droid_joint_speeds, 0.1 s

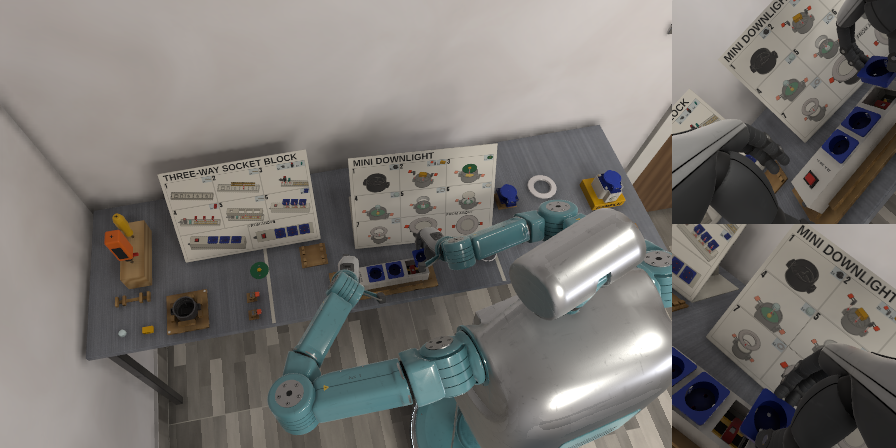R joints 63 2 -85 101 20 -99 101, 430 79 114, 2 15 -99, 98 -18 0, 37, tips 16 20 125, 21 72 125, 4 73 125. L joints 43 83 -54 131 52 -50 38, 411 304 154, 1 0 -100, -94 34 0, 66, tips 15 -6 124, 21 -87 125, 4 -88 125. Torso joints 321. Base. Camera -141 499 1498, 47 -14 -87, -36 -93 -4

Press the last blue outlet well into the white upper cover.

[-0.10, -0.24, -0.06, -0.35, -0.10, 0.10, 0.08, 0.76, 0.000, 0.000, 0.000, 0.000, 0.000, 0.000, 0.000, 0.000, 0.000, -0.02, 0.01, -0.01, 0.00, -0.02, 0.02, 0.01, 0.31, 0.000, 0.000, 0.000, 0.000, 0.000, 0.000, 0.000, 0.000, 0.000, 0.005, 0.000, 0.000, 0.00]
